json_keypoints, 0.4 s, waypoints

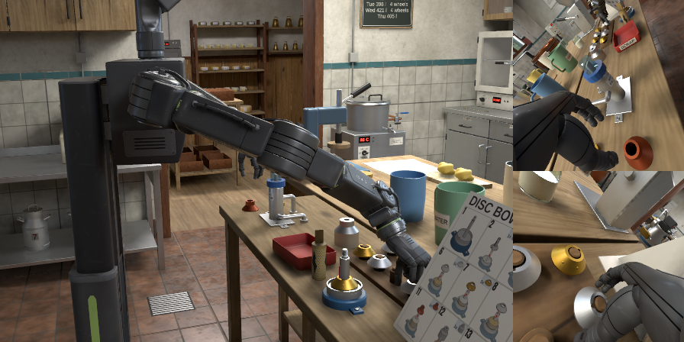R 601 -302 33, 0 0 -100, 65 -76 0, 65, tips 13 1 105, 20 78 105, 5 78 105, -8 33 55, -18 32 50. L 320 423 122, 0 0 -100, -71 71 0, 44, tips 13 -11 105, 20 -68 106, 5 -68 105, -9 -34 56, -18 -33 50. Base. Camera 157 -1349 546, 10 97 -23, 99 -11 -2
{"right": {"points": [601.5, -302.0, 153.5, 573.9, -269.3, 33.6, 628.7, -334.2, 33.4], "thumb": [12.9, 0.6, 104.7], "index": [19.9, 78.0, 105.3], "middle": [5.4, 78.1, 105.2], "ring": [-8.0, 33.2, 55.1], "little": [-17.9, 32.4, 49.8]}, "left": {"points": [320.0, 422.7, 241.7, 297.7, 445.2, 121.6, 343.1, 399.9, 121.8], "thumb": [12.7, -11.1, 104.5], "index": [19.6, -67.7, 105.5], "middle": [5.2, -68.0, 105.2], "ring": [-8.5, -34.1, 56.0], "little": [-18.2, -32.7, 50.5]}, "base": [0.0, 0.0, 0.000]}

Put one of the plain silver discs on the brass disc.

{"right": {"points": [601.6, -302.3, 153.2, 577.0, -273.2, 33.3, 626.0, -331.0, 33.1], "thumb": [12.9, 4.6, 104.7], "index": [19.9, 73.0, 105.3], "middle": [5.4, 73.1, 105.2], "ring": [-8.0, 33.2, 54.9], "little": [-17.4, 32.5, 49.3]}, "left": {"points": [319.9, 422.5, 241.8, 297.4, 445.2, 121.7, 343.2, 399.6, 122.0], "thumb": [12.8, -10.8, 104.5], "index": [19.6, -67.9, 105.5], "middle": [5.2, -68.4, 105.3], "ring": [-8.6, -34.3, 55.9], "little": [-17.9, -32.7, 50.8]}, "base": [0.0, -0.3, 0.000]}
